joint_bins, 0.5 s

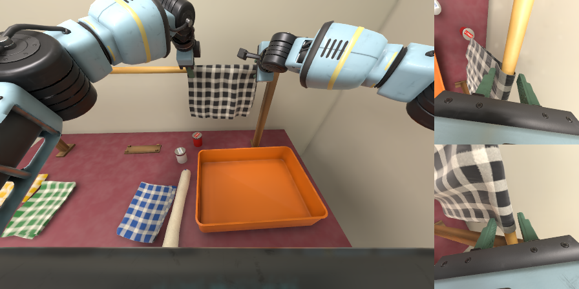R joints 120 26 -104 77 49 -52 -20, 726 -156 1243, 90 1 -44, 44 2 90, 42. L joints 120 6 -97 42 -96 70 -52, 721 100 1243, 61 -1 -79, 79 -1 61, 43. Torso joints 502. Base. Head 0 45. Camera 115 0 1430, 71 0 -70, 0 -100 0

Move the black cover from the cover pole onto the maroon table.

128 128 128 128 128 128 128 87 128 128 128 128 128 128 128 88 128 128 128 128 128 128
